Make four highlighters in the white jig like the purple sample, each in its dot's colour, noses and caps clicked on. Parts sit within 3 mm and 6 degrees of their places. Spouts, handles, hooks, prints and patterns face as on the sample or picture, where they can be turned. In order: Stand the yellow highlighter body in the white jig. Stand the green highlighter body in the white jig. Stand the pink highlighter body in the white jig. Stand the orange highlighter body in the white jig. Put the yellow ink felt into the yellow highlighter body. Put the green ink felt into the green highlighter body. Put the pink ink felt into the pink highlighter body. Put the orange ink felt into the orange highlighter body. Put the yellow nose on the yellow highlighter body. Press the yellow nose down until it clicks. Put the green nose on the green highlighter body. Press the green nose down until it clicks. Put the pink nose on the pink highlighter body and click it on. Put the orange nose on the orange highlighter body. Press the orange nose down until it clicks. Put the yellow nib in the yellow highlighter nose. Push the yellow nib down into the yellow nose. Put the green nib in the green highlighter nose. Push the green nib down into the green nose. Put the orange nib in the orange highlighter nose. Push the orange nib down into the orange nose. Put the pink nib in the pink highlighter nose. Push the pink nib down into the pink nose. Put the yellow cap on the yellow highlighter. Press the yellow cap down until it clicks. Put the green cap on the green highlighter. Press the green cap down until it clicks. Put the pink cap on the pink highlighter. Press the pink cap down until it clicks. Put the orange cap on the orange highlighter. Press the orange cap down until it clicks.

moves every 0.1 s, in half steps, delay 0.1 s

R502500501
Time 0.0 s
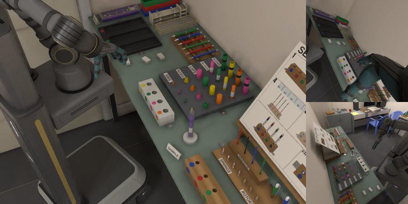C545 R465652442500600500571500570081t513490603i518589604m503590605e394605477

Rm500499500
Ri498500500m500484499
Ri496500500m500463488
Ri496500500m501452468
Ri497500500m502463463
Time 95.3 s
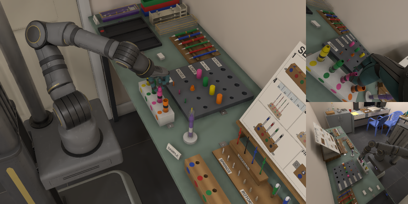C545 R502688458500600500592500539006t513526605i513551607m506537557e408645477

R485470490t500495500i500507499m500500502e490506502
R470486484500498500500t500497500i500505499m500499503e479514501
R472504485t500499500m500499503
R486512493i500501500m500499503
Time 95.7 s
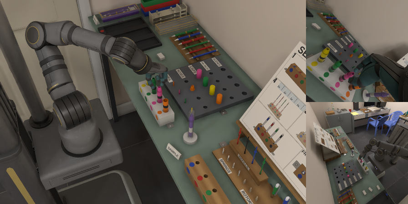C545 R499684456500600500592500539012t513522605i513556606m506537559e407646478

R497518496m500500502
R501522498
R501526498
R501528498m500501501
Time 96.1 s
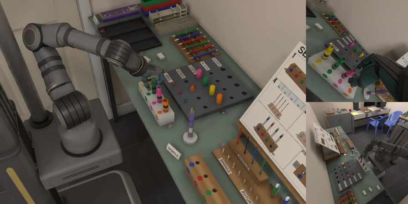C545 R497684456502600501592498540012t513522605i513556605m506536562e405647477

R501526498
hold
hold
Ri500504501
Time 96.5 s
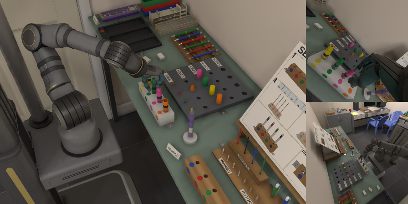C545 R497685456503600501592497540011t513522605i513554604m506537562e405647477

hold
R501522498
R501512498i500505502
R503498499e509500505
R514478507i500505502e518494505
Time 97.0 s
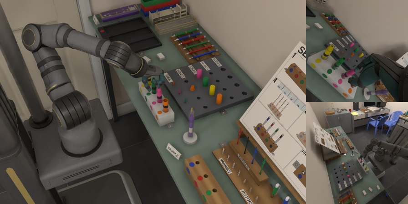C545 R497685456502600501592498540012t513522605i513556605m506537563e405647477

R531462518
R559476535i499500500
R582508547i500498499e555470499
R595538556i500497499e562472503
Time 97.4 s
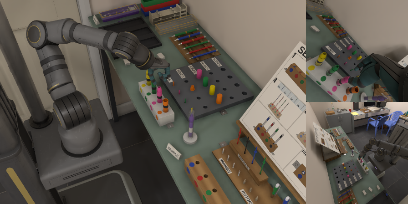C545 R504681460500600500592500540014t513522605i512559606m506537563e409645477

R596552559e568478504
R592560557e570484505
R589566555e573492506
R584574550e573502511
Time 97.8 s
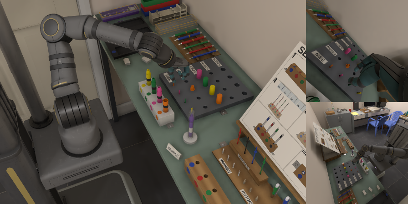C545 R521690470499600500592501540012t513522605i513557605m506537563e421640478

R574578545e570510514
R549574528
R523562512
R508538502
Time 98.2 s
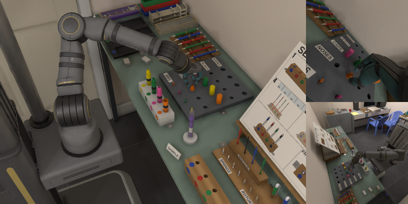C545 R532704477499600500592501540012t513522605i513557605m506537563e434641480

hold
R501504498
hold
hold
Rt500503500i500497500
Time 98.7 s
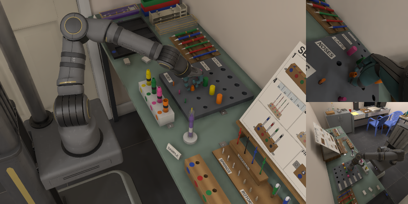C545 R533707478500600500592500540012t513522605i513557605m506537563e436642480

Rt500505500i500495500
Ri500495500
Rt499505500i500495500
Rt500505500i501495500
Rt499500500i501495500
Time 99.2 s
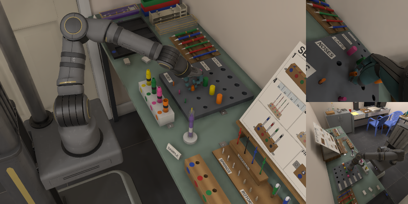C545 R533707478500600500592500540006t513526605i513552605m506537563e435642480

Rt500504499i500497499
Rt501506498i501495498m500500497
R501494498t501507498
R501466498t501509498i501494498
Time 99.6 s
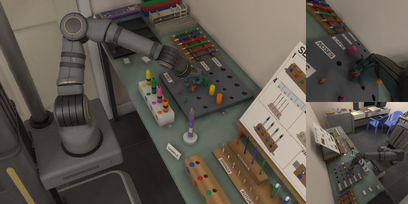C545 R533707478500600500592500540004t512527605i513550606m506537562e435642480

R497436494t501508498i501493498m500500497
R478424473t501506499i500495499e470486489
R458430447500502500500m500500497e458484485
R445440428m500500499e453484482
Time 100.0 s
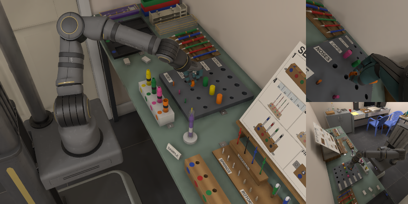C545 R531698476500600500592500540003t513528605i513551605m506537558e433640479

R439448423i501493498e453488482
R436454419t501506498m500500499e455494486
R434458418t501507498e460498490
R432464418e467500494
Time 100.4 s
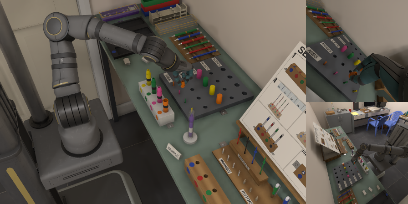C545 R520688463501600500592499539003t513528605i513550606m506537557e424638476

R436472419e475502496
R450490436e483502498
R467506456e492502498
R484510478
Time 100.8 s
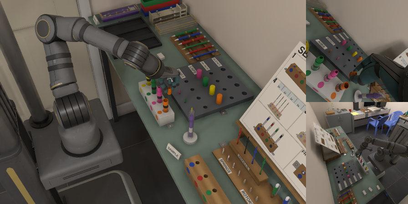C545 R509682449501600500592499539003t513528605i513550606m506537556e418638475

hold
R499502497
R501500498
hold
R503502499
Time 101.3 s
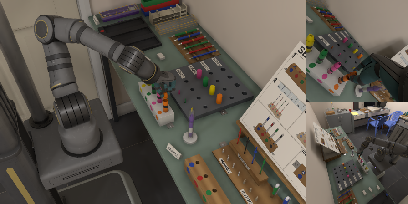C545 R506684446500600500592500539003t513528605i513550606m506537556e418638475

R503510499
R503518499
R503520499
R501516498
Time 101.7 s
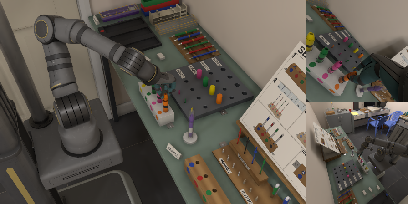C545 R507686446500600500592500539003t513528605i513550606m506537556e418638475

R501514498
R501512498
hold
hold
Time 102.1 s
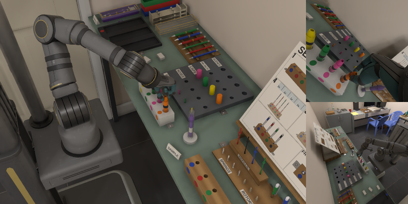C545 R507688446500600500592500539003t513528605i513550606m506537556e418638474

hold
Rt501503499i500497499
Rt501500500i500500501
R503498499t500499500i500501500
R503494499t500498500i500502500
R503480499t500498500i500502499
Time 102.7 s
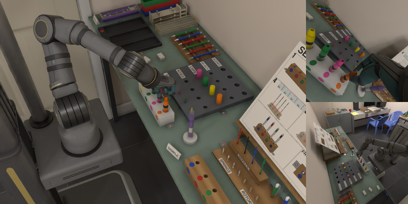C545 R507688446500600500592500539005t513527605i513551606m506537556e418638474

R498468499t500497500i500503500e502506505
R484472492t500495500i500505500m500500502e494510508
R471486487t500496500m500501503e486514509
R472502488t500498500e487510504
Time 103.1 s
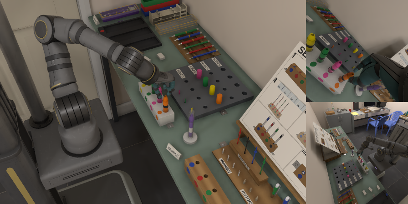C545 R505684445500600500592500539011t513523605i513555606m506537557e417638475

R486512493m500500502e492506503
R497518496m499500502e500502500
R501522498
R503526499
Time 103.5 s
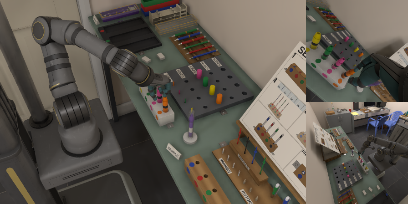C545 R502684444501600500592499539012t512522605i513555605m505537560e415640476

R502528501m500500501
Ri499503501
Ri499504501
Ri499505501m500500501
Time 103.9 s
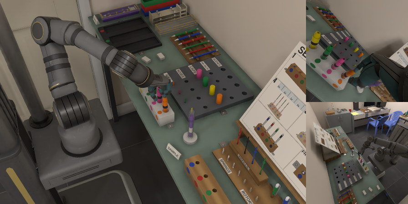C545 R502685444503600500592497539011t512522605i513554604m505537561e415640476

hold
Ri499506502m500499501
Rt500504500i499503502m500499501
R499512497i500500502
R501498498i500499501
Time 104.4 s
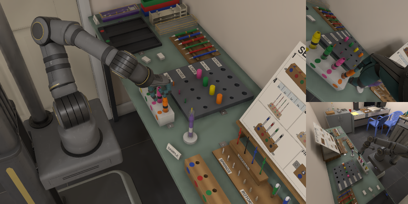C545 R502685444503600501592497539010t513522605i513554604m505537562e415640476

R515478501t500504499
R533462506t501507498i501496499m500500498e527482491
R562480510t500500499i500499501m500501500e547470484
R583520514t500498500m500500501e560464475
